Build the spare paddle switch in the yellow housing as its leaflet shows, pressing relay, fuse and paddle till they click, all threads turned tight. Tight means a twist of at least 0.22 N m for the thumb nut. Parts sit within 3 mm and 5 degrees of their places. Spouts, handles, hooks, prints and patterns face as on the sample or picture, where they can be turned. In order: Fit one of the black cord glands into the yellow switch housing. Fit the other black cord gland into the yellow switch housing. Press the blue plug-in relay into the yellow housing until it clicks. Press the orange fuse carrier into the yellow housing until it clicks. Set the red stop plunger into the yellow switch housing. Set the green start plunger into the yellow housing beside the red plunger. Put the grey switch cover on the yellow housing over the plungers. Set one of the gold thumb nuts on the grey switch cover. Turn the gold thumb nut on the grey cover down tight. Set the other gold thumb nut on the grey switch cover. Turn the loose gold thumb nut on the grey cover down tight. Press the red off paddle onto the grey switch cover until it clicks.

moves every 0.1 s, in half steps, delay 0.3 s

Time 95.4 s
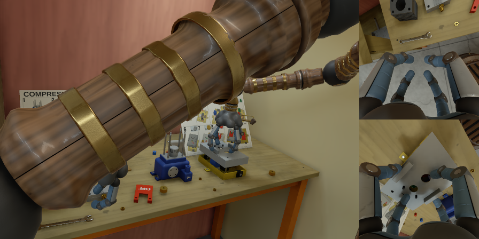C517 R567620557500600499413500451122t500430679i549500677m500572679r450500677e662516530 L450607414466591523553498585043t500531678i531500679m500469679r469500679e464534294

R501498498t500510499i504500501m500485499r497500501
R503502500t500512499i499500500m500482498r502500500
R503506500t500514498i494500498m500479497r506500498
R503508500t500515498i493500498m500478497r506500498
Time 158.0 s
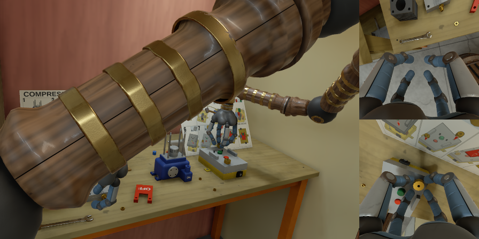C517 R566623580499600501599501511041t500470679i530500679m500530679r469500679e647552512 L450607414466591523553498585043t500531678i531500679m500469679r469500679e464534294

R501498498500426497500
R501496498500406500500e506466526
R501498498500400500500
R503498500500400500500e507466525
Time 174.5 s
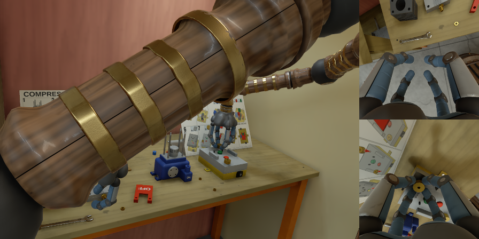C517 R566626579500600500519500402029t500474679i523500680m500523679r477500680e651517533 L450607414466591523553498585043t500531678i531500679m500469679r469500679e464534294

R501498498500596500500i481501489r518499490
R501498498501598498500e491522489
R501496498501598498500
R501496498500598500500
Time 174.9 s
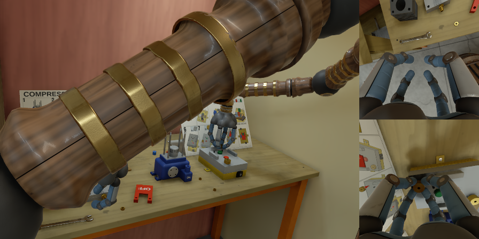C517 R566626579500600499450499413023t500478678i521499679m500521678r479501678e653527528 L450607414466591523553498585043t500531678i531500679m500469679r469500679e464534294

R501496498500600500500e492524487
R502496497500600500500
R502498497500600500500
R502496497500600500500e488524486
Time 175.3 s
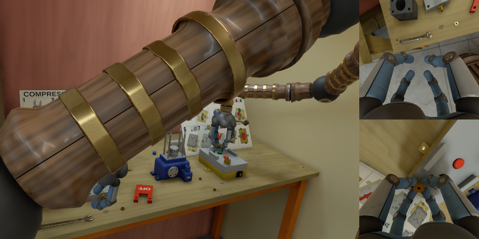C517 R566626579500600499402500480023t500478678i521500679m500521678r478501678e652534524 L450607414466591523553498585043t500531678i531500679m500469679r469500679e464534294

R502496497501600498500
R502498497501598498500
R502498497500598500500e484528484
R502496497500600500500
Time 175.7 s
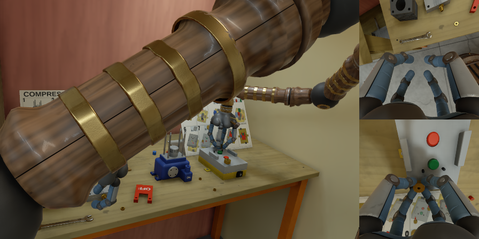C517 R566626579500600500415500553023t500478678i521500679m500521678r479501678e651541520 L450607414466591523553498585043t500531678i531500679m500469679r469500679e464534294

R502496497500602500500e483526483
R502498497500604500500
R502498497500604500500
R502496497501604498500e479526481
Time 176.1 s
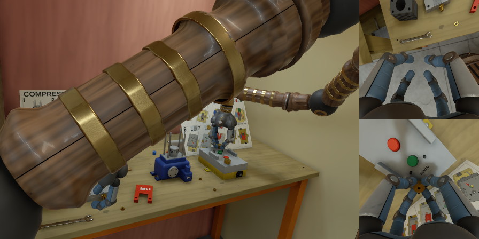C517 R566626579500600499475501597023t500479678i521500679m501521678r479501678e649547516 L450607414466591523553498585043t500531678i531500679m500469679r469500679e464534294

R502496497501604498500i481501489m498484491r517497490
R502498497500604500500e477524481
R502496497500604500500
R501496496501604498500t500510495i484501491m499486493r514498492e475520480
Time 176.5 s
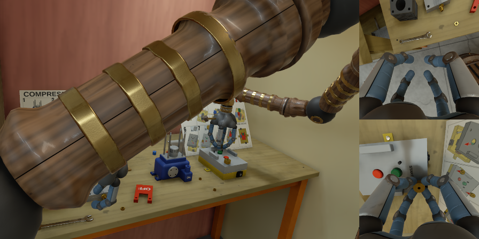C517 R566627579500600500552500586023t500478678i521500679m501521678r479501678e645554511 L450607414466591523553498585043t500531678i531500679m500469679r469500679e464534294

R501498496501604498500t500504498i493501497m500494497r506499497
R501496496500604500500t500499500i501500500m500501500r500501500e474518482
R502492497500588500500m500501500r499500500
R501488498501568498500t500499500i501500500m500502500r498500500
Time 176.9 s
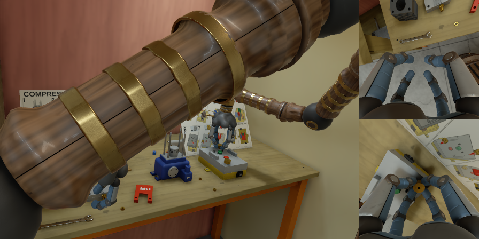C517 R566627579500600500597500523023t500478678i521500679m500521678r478500678e640559506 L450607414466591523553498585043t500531678i531500679m500469679r469500679e464534294

R501488498501540498500t500499499i501501499m500502499r498500499
R501492498502516501500t500496499i504501499m500504500r496500500
Rt500494499i507501499m499506500r495499500
Rt500495500m499505501r495499501
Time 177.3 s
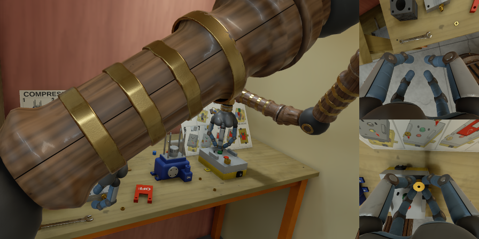C517 R566625579500600500596500471029t500475679i524499679m501523678r476501678e637562503 L450607413466591523553498585043t500531678i531500679m500469679r469500679e464534294

Rt500498501i503500500m499504501
R501500498500482500500m500502501e502488514
R501500498501458498500
R503498500501432498500r499500500
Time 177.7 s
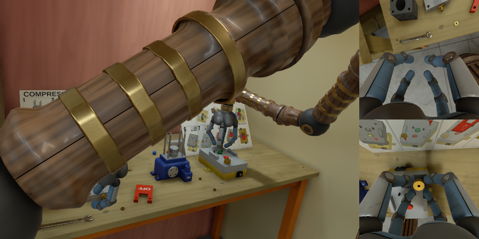C517 R566625579499600500595501469039t500470678i530500678m500528678r472500678e637563502 L450607414466591523553498585043t500531678i531500679m500469679r469500679e464534294

R501496498500410500500e514478525
R501496498499400502500
R503498500499398502500e519472528
R503498500500396500500
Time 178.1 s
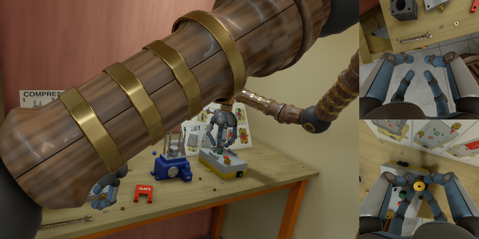C517 R566625579500600500598500518040t500470679i530500678m500530679r470500679e640559506 L450607414466591523553498585043t500531678i531500679m500469679r469500679e464534294

R503498500500396500500e515468528
R501498498498396499500
R501498498500396500500e512468528
R501498498499396502500
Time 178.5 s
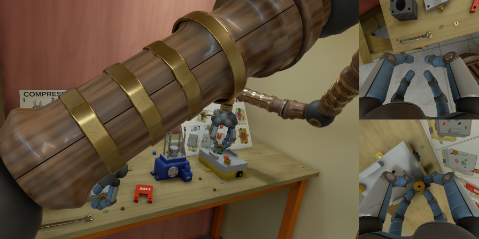C517 R566625579500600501557499582040t500470679i530500678m500530679r470500679e645554511 L450607414466591523553498585043t500531678i531500679m500469679r469500679e464534294

R503498500499396502500
R502498497498398499500e508464527
R501498498500400500500
R503496500499400502500
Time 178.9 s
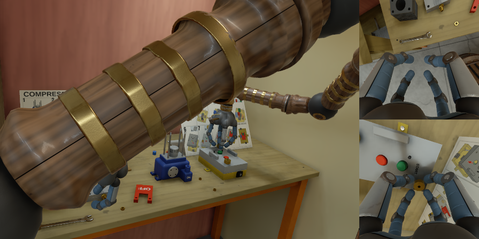C517 R566625579500600500481500598040t500470679i530500678m500530679r470500679e649548515 L450607414466591523553498585043t500531678i531500679m500469679r469500679e464534294

R501496498497400500500e502466521
R501498498500400500500
R501498498500402500500
R501498498500402500500e499466522
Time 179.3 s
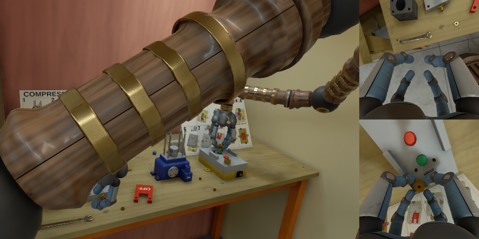C517 R566625579500600500418500557040t500470679i530500678m500530679r470500679e651541520 L450607414466591523553498585043t500531678i531500679m500469679r469500679e464534294

R501496498500400500500
R503498500500400500500
R502498497500402500500
R501498498500402500500e496470517
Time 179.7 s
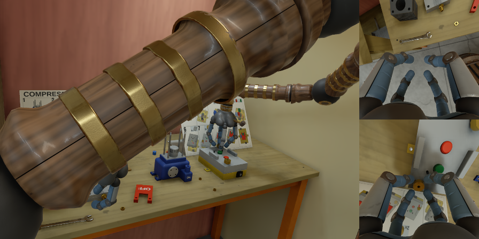C517 R566625579500600500400500495040t500470679i530500678m500530679r470500679e652535523 L450607414466591523553498585043t500531678i531500679m500469679r469500679e464534294

R501498498500402500500
R501496498500402500500
R501498498500404500500t500502500i499500500m500498500r502500500e492470514
R501500498500406500500t500508500i493500500m500493500r507500500e489462519
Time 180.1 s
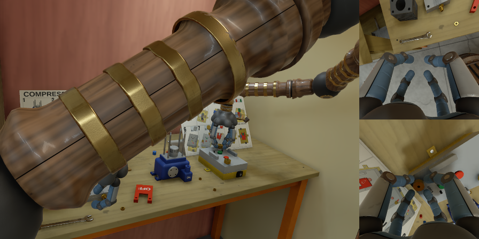C517 R566625579500600500431500428040t500470679i530500678m500530679r470500679e653529527 L450607414466591523553498585043t500531678i531500679m500469679r469500679e464534294

R503502500500406500500t500508500i492500500m500492500r508500500
R502504497500416500500t500504498i494500498m500494498r506500498
R502506497500432500500t500502500i499500500m500498500r502500500e488488506
R501504498500456500500t500500501i496500500
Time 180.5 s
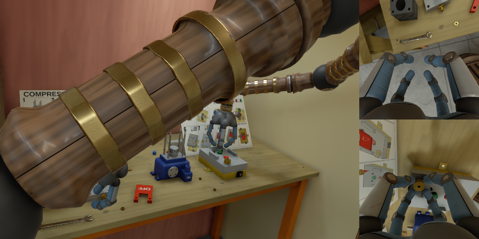C517 R566625579500600500497500400032t500475679i527500679m500526679r473500679e653522530 L450607414466591523553498585043t500531678i531500679m500469679r469500679e464534294

R501502498t500504499i496500499m500495498r505501498
Rt500509495i488500494m500486493r513500493
R502500497499500502500t500512493i484500491m500483491r517500491
Rt500510495i487500493m500486493r514500493
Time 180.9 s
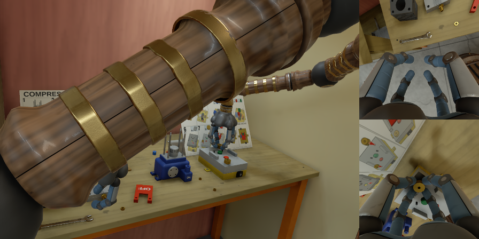C517 R566626579500600500540500408027t500476679i523500679m500523679r476500679e652519532 L450607414466591523553498585043t500531678i531500679m500469679r469500679e464534294

R501498498500500500500t500508495i489500494m500489494r511501494
Rt500508496
R502498497500514500500r511500495
R502498497500538500500
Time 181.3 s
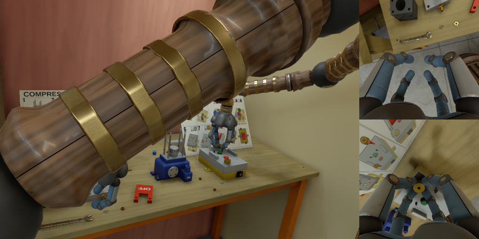C517 R566627579500600500540500408024t500478678i522500678m500522678r478500678e652520531 L450607414466591523553498585043t500531678i531500679m500469679r469500679e464534294

R501498498500562500500e498534486
R501498498500584500500i489502494m499488494r512499494
R502498497500596500500t500510494i486503492m498485492r514498492
R501498498500600500500t500512493i484503491m498483491r516498491
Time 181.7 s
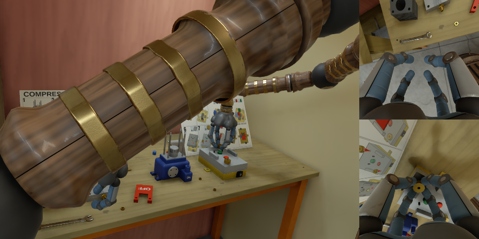C517 R566627579500600500521500402024t500478678i522498678m501521678r478500678e652521531 L450607414466591523553498585043t500531678i531500679m500469679r469500679e464534294

R501498498500600500500
R502496497501600498500t500511494
R502496497501600498500
R501498498500600500500e489524488
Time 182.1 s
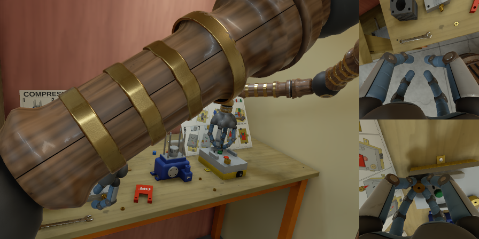C517 R566627579500600500443499418023t500478678i522499677m501521678r478501677e653531526 L450607414466591523553498585043t500531678i531500679m500469679r469500679e464534294

R502496497500600500500
R502496497500598500500
R502498497500598500500e486526485
R502498497500600500500
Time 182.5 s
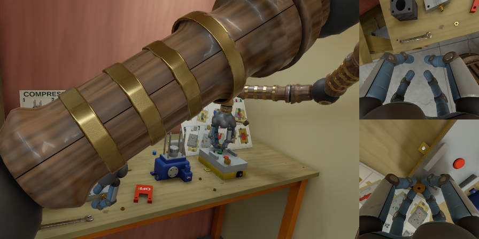C517 R566627579500600500402500480023t500478678i521499677m501521678r478501678e652537523 L450607414466591523553498585043t500531678i531500679m500469679r469500679e464534294

R502498497500600500500i485503492m498483491r516497492
R502496497500600500500e483526486
R502496497500600500500
R502498497500600500500
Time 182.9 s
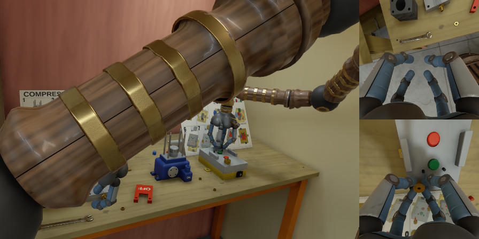C517 R566627579499600500415500553023t500478678i522499677m501522678r478501678e650544518 L450607414466591523553498585043t500531678i531500679m500469679r469500679e464534294

R502498497500602500500e477524484
R502498497500602500500
R502498497500604500500
R502496497500604500500e475524483
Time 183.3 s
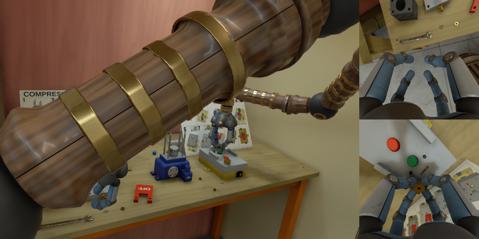C517 R566627579499600500476500597023t500478678i522500677m501522678r478500678e648550514 L450607414466591523553498585043t500531678i531500679m500469679r469500679e464534294

R501498498500604500500
R502498497500604500500i484504491m496483490r516496491
R502498497500604500500e473520483
R501498498500602500500
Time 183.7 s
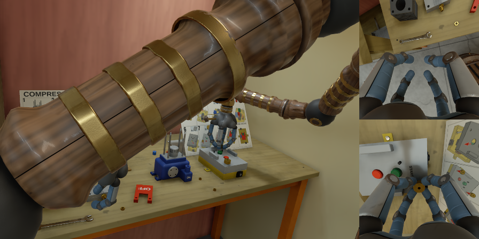C517 R566627579499600500543500590023t500478678i522499677m501521678r479500678e645555510 L450607414466591523553498585043t500531678i531500679m500469679r469500679e464534294

R501498498501588498500m495484491r514495492e482508495
R501498498501568498500
R501498498500540500500i484508491m492485492r514493492
R503498500500490500500
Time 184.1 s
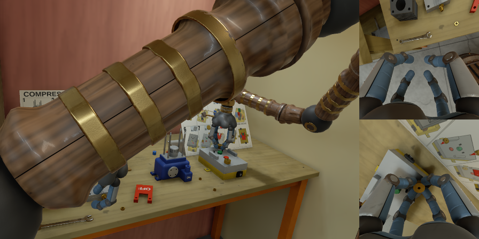C517 R566627579500600500596500528023t500478678i522497677m503521677r479502677e640560505 L450607414466591523553498585043t500531678i531500679m500469679r469500679e464534294

Ri484510491m490484491r514491492
hold
hold
hold
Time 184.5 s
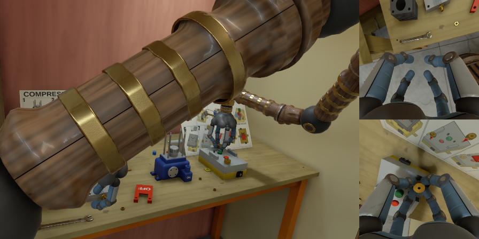C517 R566627579500600500597500522023t500478678i521498677m502521677r479501677e639561505 L450607414466591523553498585043t500531678i531500679m500469679r469500679e464534294

R502498497500526500500t501513493i482507490m493482490r518492490
R502496497500548500500t501515492i479507488m493479488r521492488e489506495
R502496497502556501500t501516491i478507487m492478487
R501496498502558501500t501516491
R503496500500558500500t501516491i477509486m490478487
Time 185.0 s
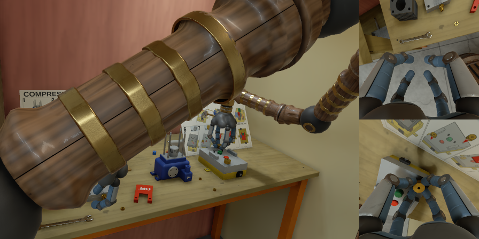C517 R566627579500600500599500516023t500478678i521499677m502521677r479501677e639561504 L450607414466591523553498585043t500531678i531500679m500469679r469500679e464534294

R503496500500554500500t501516491r521490487e485500497
R503496500500536500500t501516491i477511486m488478487r521488487
hold
Rt501517491i479514487m486478487r522484487
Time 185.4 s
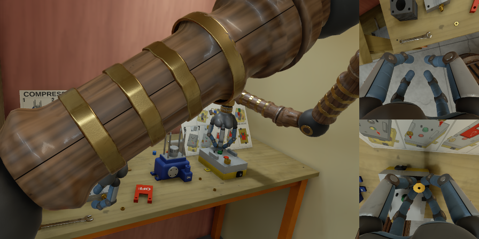C517 R566627579500600500596500471023t500478678i522497677m504521677r480503677e636564501 L450607414466591523553498585043t500531678i531500679m500469679r469500679e464534294

hold
Rt501513493i483506491m494482490r519491490
Rt500505497i494504497m496494497r506496497
Rt500499500i501500500m500501500r500500499
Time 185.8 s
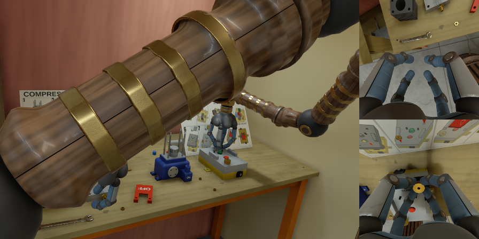C517 R566627579500600500592500461023t500478678i520496677m504520677r478504677e635564501 L450607414466591523553498585043t500531678i531500679m500469679r469500679e464534294

R502496497i501501500m499502500r499500500
Rt500499500i502501500m499502500r498499500
Rt500498500i502501500m499502500r498499500
Rt500498499i502501499m500503500r497499500
Rt500498499i502501499m500502500
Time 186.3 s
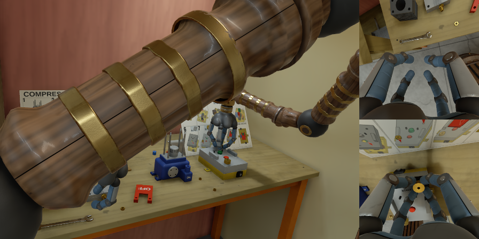C517 R566627579500600500592500461027t500475679i522495677m505522677r477505678e635564501 L450607414466591523553498585043t500531678i531500679m500469679r469500679e464534294

hold
hold
Ri502502501m498503500r499498500
Rt500499501i503503502m497503501r498497501
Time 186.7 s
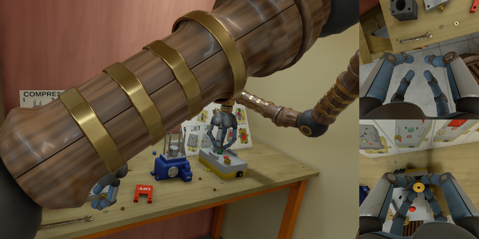C517 R566626579500600500592500460033t500473678i525496676m504525677r474504678e635564501 L450607414466591523553498585043t500531678i531500679m500469679r469500679e464534294

Ri503503502m497503501
Rt500499501m498502501r498498501
Rm498502501
hold
Ri501501500
hold
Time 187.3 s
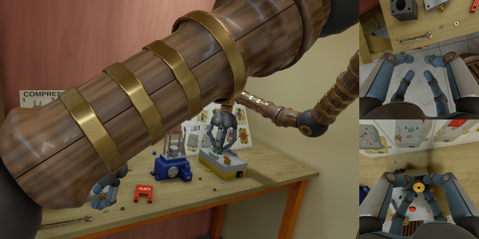C517 R566626579500600500592500460038t500471679i528499678m500529679r472501679e635564501 L450607414466591523553498585043t500531678i531500679m500469679r469500679e464534294

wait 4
R503500500
hold
hold
hold
R502480497t500494500i505500500m500506500r494499500
R500462490503496500500t500489500i511500500m500511500r488499500
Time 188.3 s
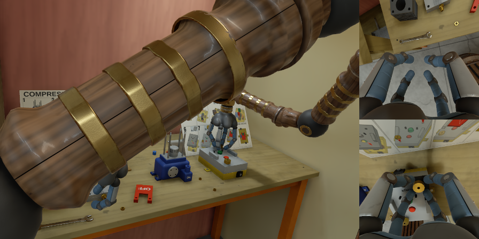C517 R566627579500600500592500460038t500471679i529500678m500529679r472501679e635564501 L450607414466591523553498585043t500531678i531500679m500469679r469500679e464534294

R492444473508486503500t500484500i516500500m500516500r484500500
R484434452513474506500t500483500i518500500m500518500r482500500e523522474
R478434431519464508500t500483500i519500500m500519500r481500500e528530461
R473440420521456508500t500483500i519500500m500519500r481500500e524534451
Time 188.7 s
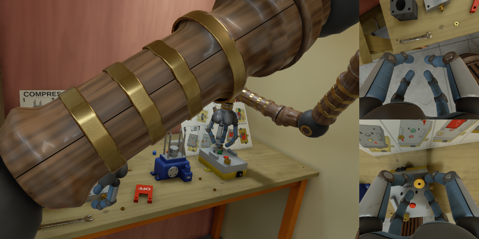C517 R565621578499600502593501463053t500463679i536500678m500536679r464500679e636564501 L450607414466591523553498585043t500531678i531500679m500469679r469500679e464534294

R468450414521452505500t500486500i515500500m500515500r485500500e518532449
R464456411521450505500e515528454
R460462414519448501500r495500500e510522461
R461466416517448500500e506516470
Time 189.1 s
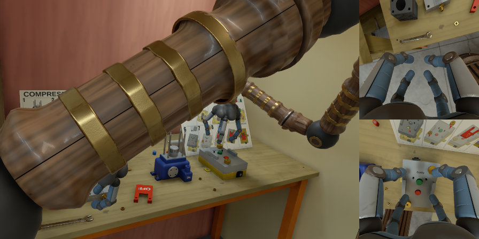C517 R559606561490598517599511496102t500439679i560500678m500560679r440500679e643573488 L450607413466591523553498585043t500531678i531500679m500469679r469500679e464534294

R460472418516450499500e507510480
R461474419514450498500e505506489
R461476424512450496500e504500498
R460482425512450496500e503496507
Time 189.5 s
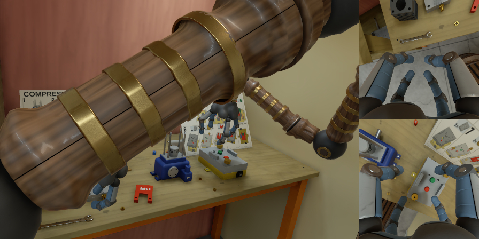C517 R550599545482595525595510531109t500436679i564500678m500564679r435500679e645576481 L450607413467591523553498585043t500531678i531500679m500469679r469500679e464534294

R458486427511450495500e500492517
R456490430510450492500e494488525
R454496433510450492500e487482532
R452502437509452491500e481480541
